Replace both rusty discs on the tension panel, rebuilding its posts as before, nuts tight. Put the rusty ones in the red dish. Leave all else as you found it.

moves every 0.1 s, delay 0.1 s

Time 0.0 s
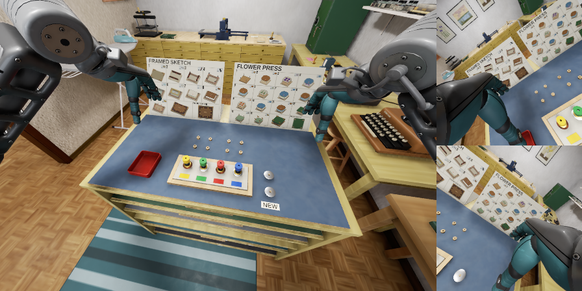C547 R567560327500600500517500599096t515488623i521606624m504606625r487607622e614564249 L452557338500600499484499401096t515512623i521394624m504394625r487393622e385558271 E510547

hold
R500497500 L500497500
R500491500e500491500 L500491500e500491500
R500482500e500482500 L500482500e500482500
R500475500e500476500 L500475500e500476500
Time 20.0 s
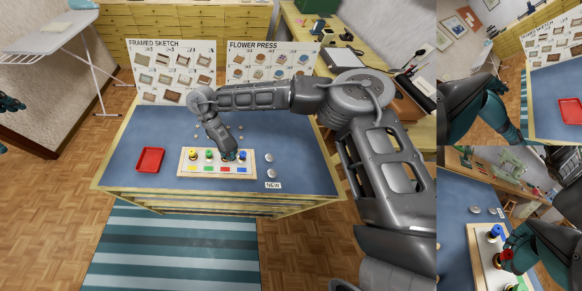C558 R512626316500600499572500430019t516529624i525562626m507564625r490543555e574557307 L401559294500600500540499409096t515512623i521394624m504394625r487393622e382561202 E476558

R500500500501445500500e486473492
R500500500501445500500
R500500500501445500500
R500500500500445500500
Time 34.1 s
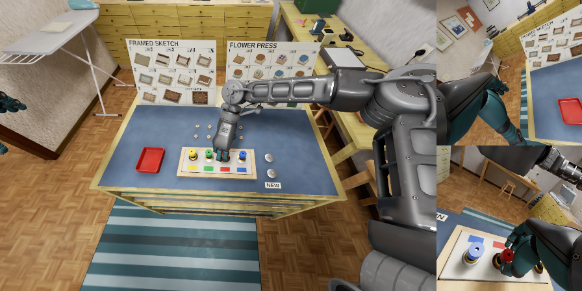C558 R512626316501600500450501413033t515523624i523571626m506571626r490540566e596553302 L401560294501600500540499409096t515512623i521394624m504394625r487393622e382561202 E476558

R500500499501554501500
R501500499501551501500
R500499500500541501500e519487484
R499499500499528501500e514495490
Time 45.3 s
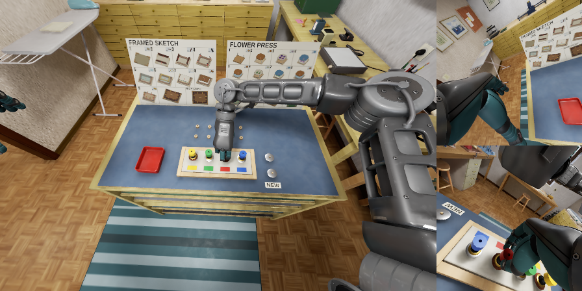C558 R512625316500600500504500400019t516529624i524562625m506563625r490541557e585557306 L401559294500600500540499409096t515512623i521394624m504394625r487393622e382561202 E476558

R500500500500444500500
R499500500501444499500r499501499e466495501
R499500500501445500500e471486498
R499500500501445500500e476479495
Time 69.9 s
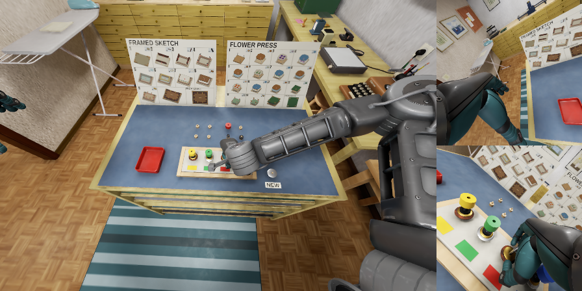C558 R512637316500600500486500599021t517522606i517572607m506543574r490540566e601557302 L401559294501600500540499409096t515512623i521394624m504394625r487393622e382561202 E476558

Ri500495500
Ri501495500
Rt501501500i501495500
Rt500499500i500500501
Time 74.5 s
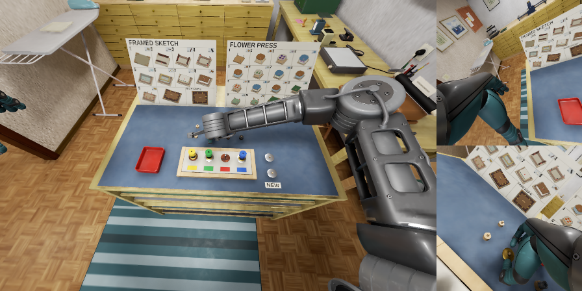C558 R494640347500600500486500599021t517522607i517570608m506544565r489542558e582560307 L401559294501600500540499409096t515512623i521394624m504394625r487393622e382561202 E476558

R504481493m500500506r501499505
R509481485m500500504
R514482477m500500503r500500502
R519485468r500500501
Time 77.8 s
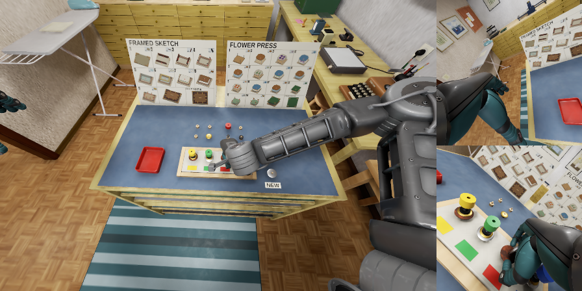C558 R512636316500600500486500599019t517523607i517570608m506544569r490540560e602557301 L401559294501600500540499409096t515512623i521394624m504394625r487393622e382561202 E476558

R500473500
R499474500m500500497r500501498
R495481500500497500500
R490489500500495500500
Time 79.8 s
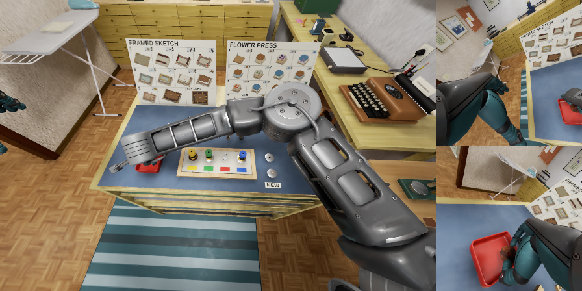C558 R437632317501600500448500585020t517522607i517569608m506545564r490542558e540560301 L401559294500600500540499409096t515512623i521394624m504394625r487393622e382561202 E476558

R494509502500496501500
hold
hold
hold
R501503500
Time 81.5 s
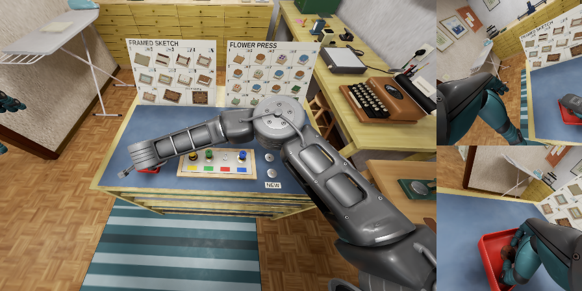C558 R435643317500600500444500583020t517522607i517569608m506545564r490542558e536567300 L401559294501600500540499409096t515512623i521394624m504394625r487393622e382561202 E476558

R500498500t500497500i500503500
R500496500
R500492500t500499500m500499504r500499503
R500487500t500501499m500500506r500499505
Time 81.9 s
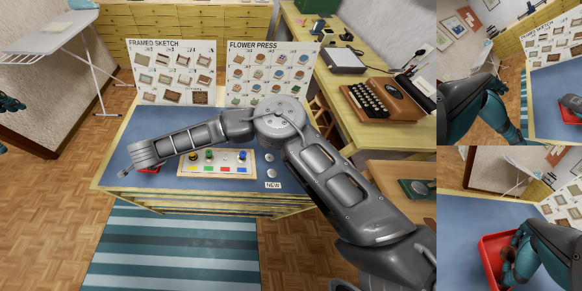C558 R435642317500600500444500583024t517520607i517572608m506545564r490542558e536567300 L401559294501600500540499409096t515512623i521394624m504394625r487393622e382561202 E476558

R500484500i500500499m500500506r500499506
R501484500500501500500m500500505r500499505
R504480500500507500500m500499504
R509475499500514500500r500500502
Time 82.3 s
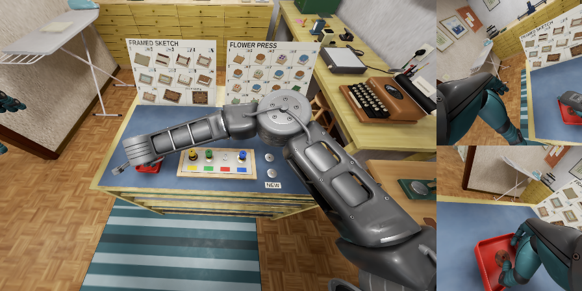C558 R436636317500600500445500584022t517521606i517572607m506544572r490540565e537564300 L401559294501600500540499409096t515512623i521394624m504394625r487393622e382561202 E476558

R519474497500517500500
R530476496500518500500m500500501
R541479496500518499500
R547482495500518499500
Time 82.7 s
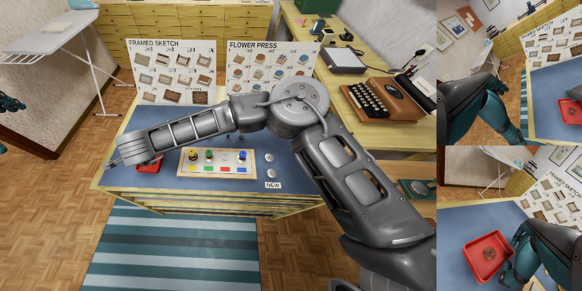C558 R447624316500600500470500595022t517521606i517572607m506544574r490540566e543555301 L401559294501600500540499409096t515512623i521394624m504394625r487393622e382561202 E476558

R550485494500518499500
R551487493500518500500
R551489493500518500500e531484503
R551492494499518499500
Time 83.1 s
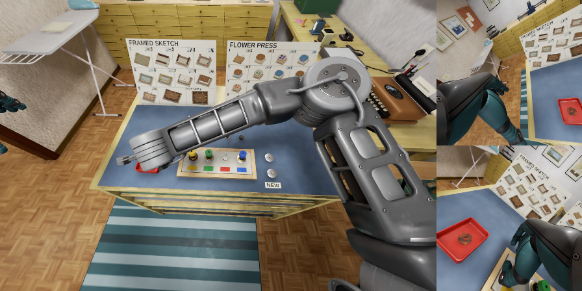C558 R465619313499600501492499600022t517521606i517572607m506544574r490541566e553550303 L401559294501600500540499409096t515512623i521394624m504394625r487393622e382561202 E476558

R551494494499518499500
R551497494500518499500
R551499494500518499500
R551501494499518499500
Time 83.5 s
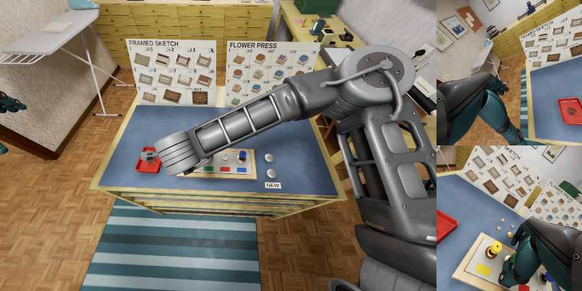C558 R486617310500600501518499598022t517521606i517572607m506544574r490541566e566546304 L401560294501600500540499409096t515512623i521394624m504394625r487393622e382561202 E476558

R551503494499518499500
R551505494500518499500
R551506494500518499500
R551508494500518499500e532496494
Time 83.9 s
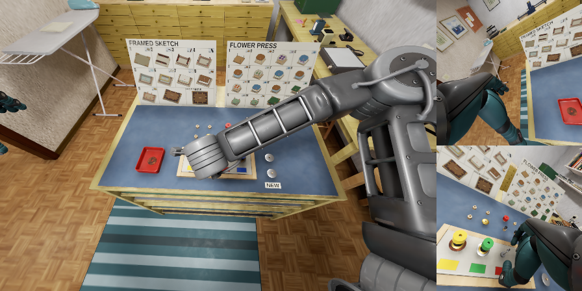C558 R507618307500600501542499591022t517521606i517572607m506544574r490541566e580546304 L401560294501600500540499409096t515512623i521394624m504394625r487393622e382561202 E476558

R551510494499518500500e531491490
R550511494499518500500e533496490
R550513494499518499500e535507492
R550515494500518499500
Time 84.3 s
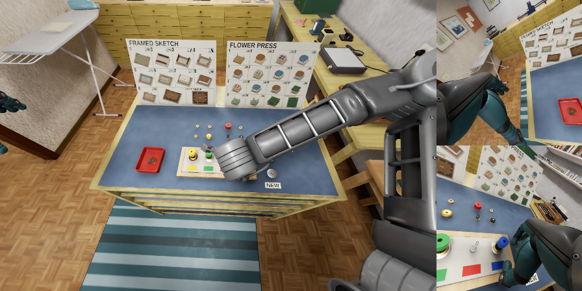C558 R528622304500600500564500577022t517521606i517572607m506544574r490541566e594545300 L401560294501600500540499409096t515512623i521394624m504394625r487393622e382561202 E476558

R550515494500518499500
R549517494500518500500
R544518495500518500500
R536520495500518499500
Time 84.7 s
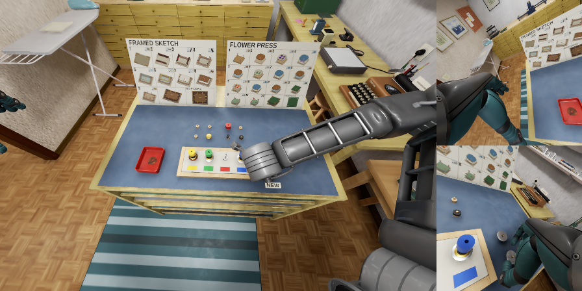C558 R550629301500600500583500555022t517521606i517572607m506544574r490541566e614553294 L401559294501600500540499409096t515512623i521394624m504394625r487393622e382561202 E476558

R524521497500517499500
R514520498500516499500
R507513499500511500500
R502505500
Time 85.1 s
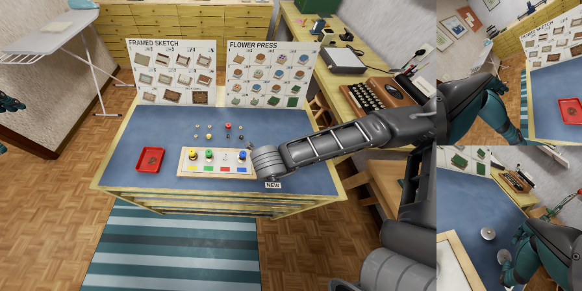C558 R558636300501600500593499537022t517521606i517572607m506544574r490541566e617558293 L401559294501600500540499409096t515512623i521394624m504394625r487393622e382561202 E476558

hold
hold
R500502500t499497500i499504500
R501504500
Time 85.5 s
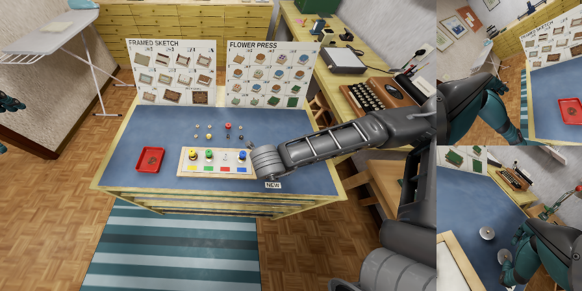C558 R558637300500600500593500536022t517521606i517572607m506544574r490541566e617558294 L401559294501600500540499409096t515512623i521394624m504394625r487393622e382561202 E476558

R501509500
R500513500t500499500e496501503
R500512500e496500503
R500507501
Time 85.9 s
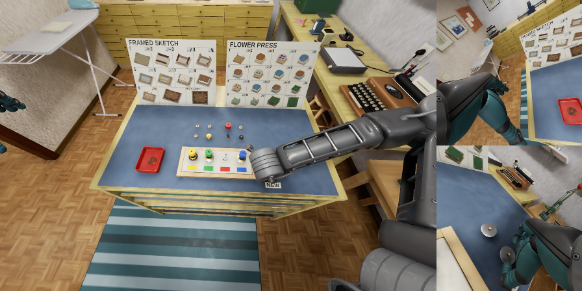C558 R558641300500600500593500536027t516518606i516576607m506544574r490541566e616559295 L401559294501600500540499409096t515512623i521394624m504394625r487393622e382561202 E476558

R500503500
hold
hold
hold
Rt501504500i501495500
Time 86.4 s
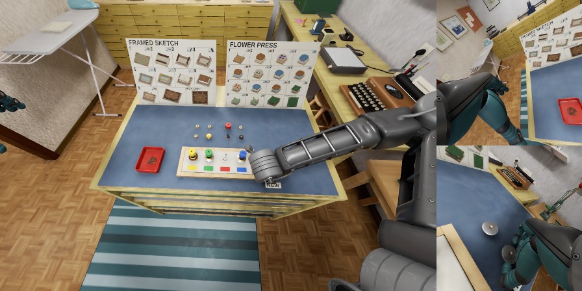C558 R558642300500600500593500536027t516518606i516576607m506544574r490541566e616559295 L401559294501600500540499409096t515512623i521394624m504394625r487393622e382561202 E476558

hold
Rt501504500i501495500
Ri500495500
Rt500502500i500495500
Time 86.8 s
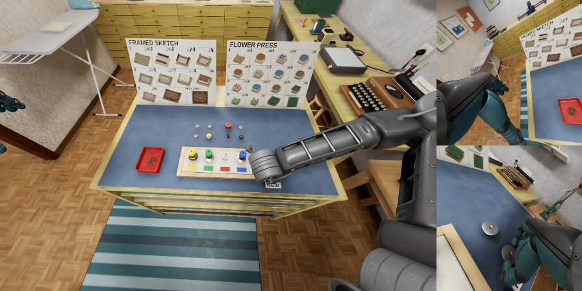C558 R558642300500600500593500536020t517522606i517570607m506544574r490541566e616559295 L401559294501600500540499409096t515512623i521394624m504394625r487393622e382561202 E476558

Rt499498500i500499500
R500500500t499502499i500498499m500500498r500500498
Rt500502499m500500497r500500497
Rt501505499i501496499m500500497
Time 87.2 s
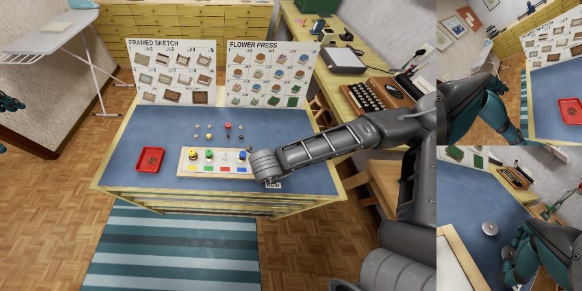C558 R558642300500600500593500536020t516522606i517569607m506544572r490541564e616559295 L401559294501600500540499409096t515512623i521394624m504394625r487393622e382561202 E476558

R500497500m500500497r500500497
R500494500m500500497r500500497
R500489501m500500497
R499485501500499500500m500500497r500500497
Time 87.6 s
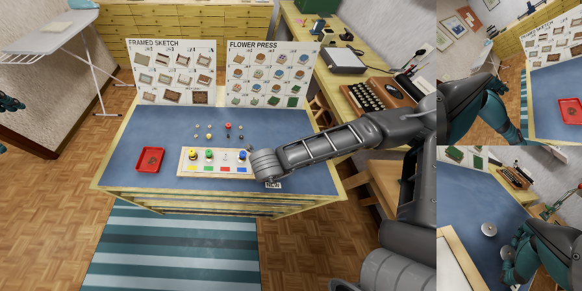C558 R558640300500600500593500536019t517522607i517569608m506544569r490541561e616559294 L401559294501600500540499409096t515512623i521394624m504394625r487393622e382561202 E476558

R498484501500493500500
R495484501500486500500m500500497r500501498
R489485504500483500500
R483486506500484500500
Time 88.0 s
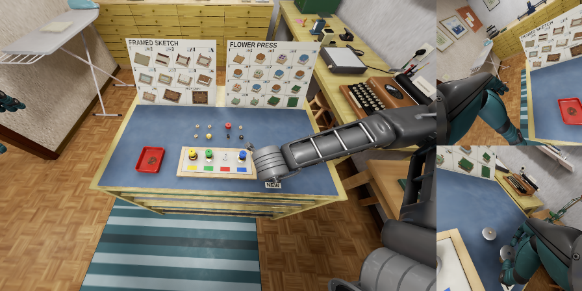C558 R557634301500600500588500548019t517523607i517569608m506544566r490541558e618557293 L401559294501600500540499409096t515512623i521394624m504394625r487393622e382561202 E476558

R477487507500483500500m500501499r500501499
R473488508500481500500
R471489510500480500500e483486506
R471490510500480500500
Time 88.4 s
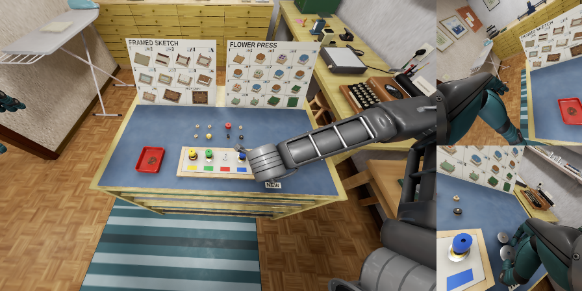C558 R545628305501600500570500571019t517523607i517570608m506545564r490542557e612552295 L401559294500600500540499409096t515512623i521394624m504394625r487393622e382561202 E476558

R471491509500480500500
R472493509500480500500
R472494509500481500500
R471495509500481501500
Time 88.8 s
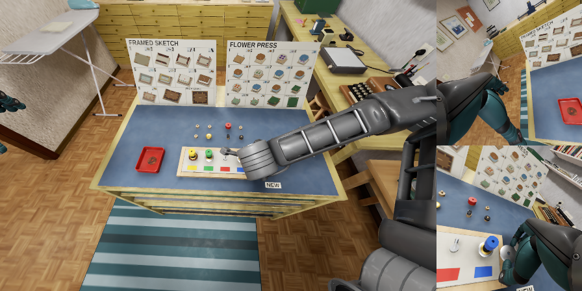C558 R534625309501600500548499588019t517523607i517570608m506545564r490542557e606548297 L401559294500600500540499409096t515512623i521394624m504394625r487393622e382561202 E476558

R471497509500481501500
R472498509500481501500
R472499509500481500500
R472501509500481500500
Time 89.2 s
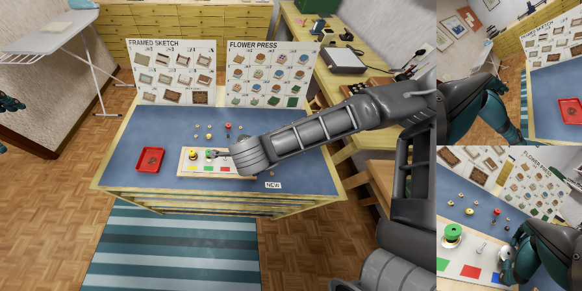C558 R522624313501600500522500597019t517523607i517570608m506545564r490542557e602547299 L401559294500600500540499409096t515512623i521394624m504394625r487393622e382561202 E476558

R475503508500481500500e492498503
R479504507500482501500e496498501
R486506505500482501500e504502500
R492507503500483501500
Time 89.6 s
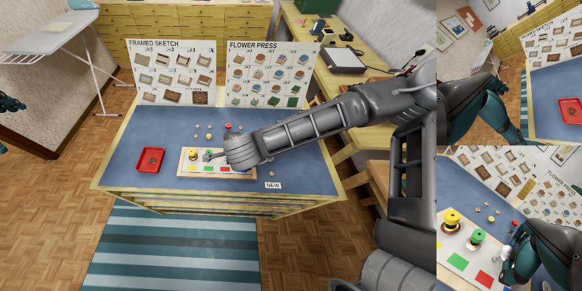C558 R513626316501600500496500600019t517523607i517570608m506545564r490542557e599547299 L401559294500600500540499409096t515512623i521394624m504394625r487393622e382561202 E476558

R497505501500489500500
hold
R500500500500499501500
hold
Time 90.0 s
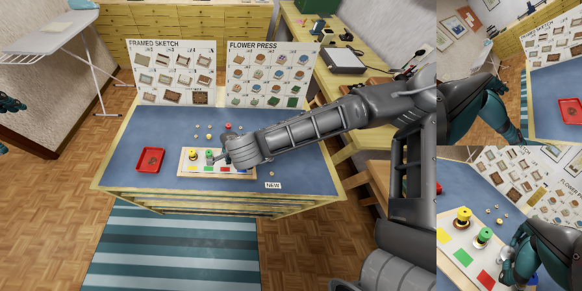C558 R512627316501600500486500599019t517523607i517570608m506545564r490542557e601548299 L401560294500600500540499409096t515512623i521394624m504394625r487393622e382561202 E476558

hold
R501501500
R501503501
R501505501
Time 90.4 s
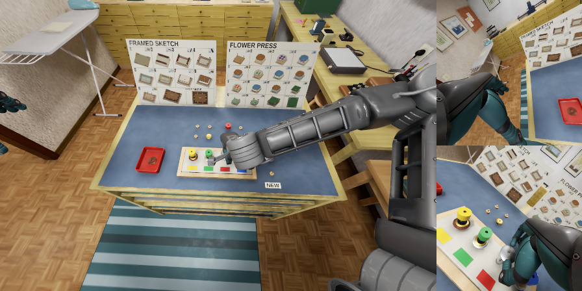C558 R512628316500600500485500599019t517523607i517570608m506545564r490542557e602549299 L401560294501600500540499409096t515512623i521394624m504394625r487393622e382561202 E476558

R500506500
R500510500
R500515500
R500517500
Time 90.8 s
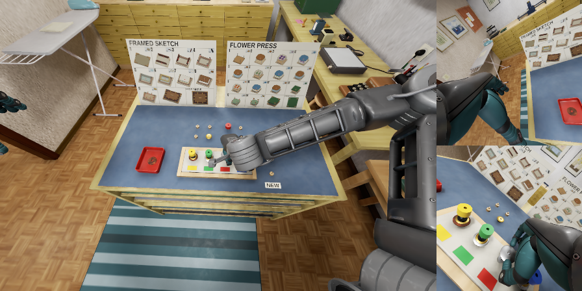C558 R512632316500600500485500599019t517523607i517570608m506545564r490542557e601551300 L401560294501600500540499409096t515512623i521394624m504394625r487393622e382561202 E476558

R500517500
R501513500
R500509500
hold
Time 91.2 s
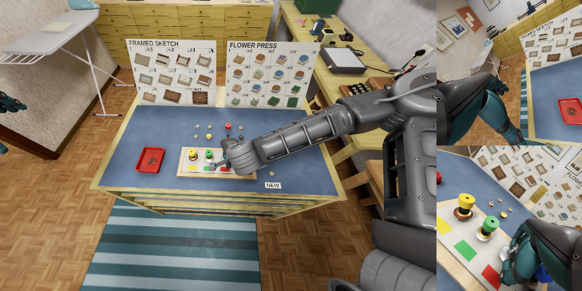C558 R513637316500600500485500599019t517523607i517569608m506545564r490542557e600553301 L401560294501600500540499409096t515512623i521394624m504394625r487393622e382561202 E476558

R500502500
hold
hold
R500500500500500499500t500501499i500497499
Rt499500500i500499500
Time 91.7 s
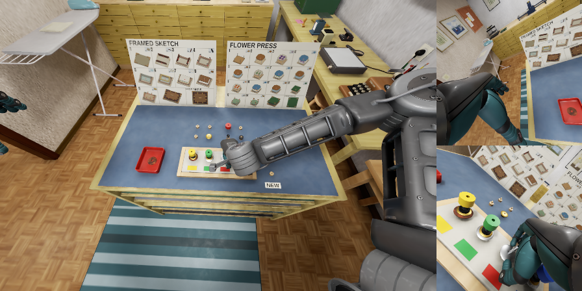C558 R513638316500600500485500599019t517523607i517570608m506545564r490542557e600554301 L401560294501600500540499409096t515512623i521394624m504394625r487393622e382561202 E476558

R500499500t500498500i500502500
R500497500
R500491500t500499500i500503500m500500501r500500501
R500486500m500499505r500499504
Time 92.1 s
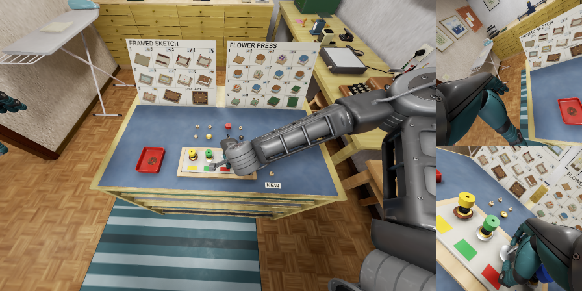C558 R513636316501600500485500599022t517521607i517572608m506545564r490542557e600553301 L401560294501600500540499409096t515512623i521394624m504394625r487393622e382561202 E476558

R500483500m500500506r500499505
R500483500m500500506r500499505
R500483500m500500505r500499505
R499484500
